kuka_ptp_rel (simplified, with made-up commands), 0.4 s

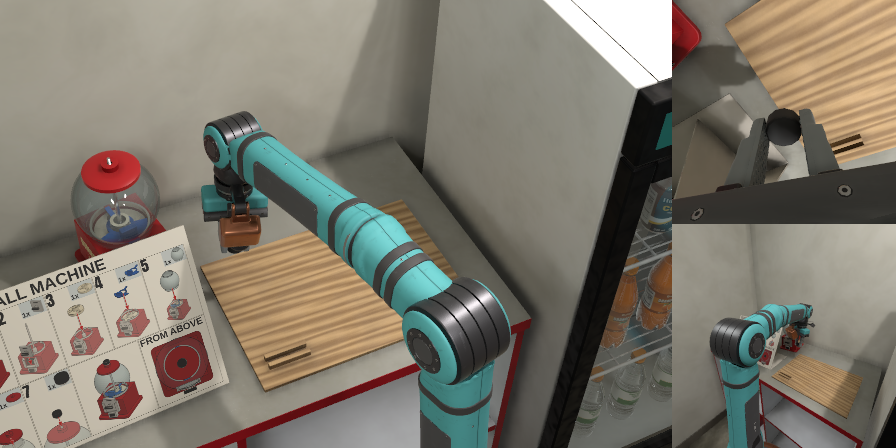R joints -17 1 99 6 85 -154, 612 193 143, -11 8 -99, -17 -98 -6, 28. Base. Camera -682 507 1569, 65 -25 -72, -35 -94 2

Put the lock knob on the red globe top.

PTP_REL {A1 -2.50, A2 5.66, A3 -14.65, A4 1.11, A5 7.78, A6 4.98}
GRIP(0.0)
